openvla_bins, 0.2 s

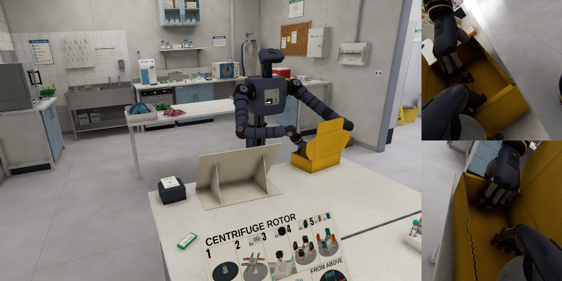R 596 115 1644, 6 92 40, 99 0 -13, 83, tips 14 -2 125, 21 96 125, 4 96 125, -13 97 121, -27 95 107. L 757 96 1706, 0 90 44, 92 -17 35, 20, tips 16 -29 124, 21 -64 125, 4 -64 125, -13 -65 121, -28 -66 109. Base. Camera 726, -5 -94 -34

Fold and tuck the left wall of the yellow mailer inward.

125 126 132 128 134 130 221 128 128 128 128 128 128 128 128 128 128 128 128 128 128 128 128 128 128 128 128 128 52 128 128 128 128 128 128 128 128 128 128 128 128 128 128 128 128 128 128
